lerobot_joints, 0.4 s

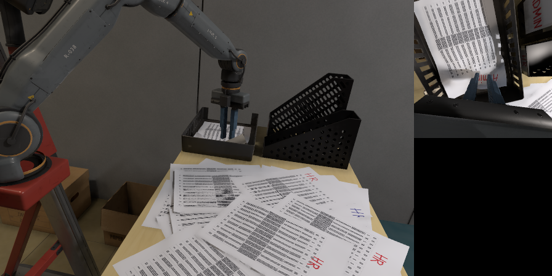R joints -49 36 87 -3 57 163, 528 488 799, 3 -2 -100, 92 -39 4, 24. Torso joints 474. Camera 621 -510 1225, -15 90 -40, 98 19 6
{"j1.pos": -48.9, "j2.pos": 36.4, "j3.pos": 86.9, "j4.pos": -2.8, "j5.pos": 56.5, "j6.pos": 163.4, "grip.pos": 19, "t1.pos": 474.3}

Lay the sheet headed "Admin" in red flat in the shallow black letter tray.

{"j1.pos": -48.2, "j2.pos": 37.0, "j3.pos": 88.7, "j4.pos": -4.3, "j5.pos": 53.7, "j6.pos": 171.3, "grip.pos": 19, "t1.pos": 474.4}
